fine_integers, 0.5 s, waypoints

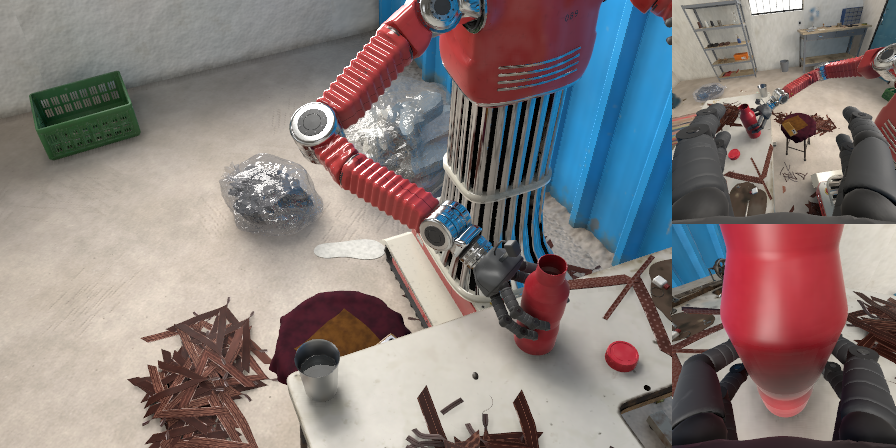R 657 -293 835, 80 46 -37, 50 -87 0, 51, tips 18 -34 145, 18 33 147, -18 39 146, -18 -38 146. L 476 45 1179, -8 -95 -31, -99 12 -11, 126, tips 18 74 147, 18 -74 147, -18 -74 147, -18 74 147. Camera 1238 -830 1816, -68 19 -71, 33 94 -6
65681,-29292,83537,-23069,-6186,-15616,5142,1841,-3411,14466,1842,3330,14656,-1842,3915,14609,-1842,-3761,14641,47597,4526,117903,12959,-15790,10580,12610,1842,7402,14657,1842,-7410,14652,-1842,-7410,14652,-1842,7410,14653

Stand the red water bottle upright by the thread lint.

65416,-29433,83737,-23079,-6168,-15593,6487,1842,-4317,14559,1842,4456,14630,-1842,4716,14629,-1842,-4593,14617,47588,4482,117933,12955,-15798,10587,12610,1842,7402,14656,1842,-7410,14652,-1842,-7410,14652,-1842,7410,14652
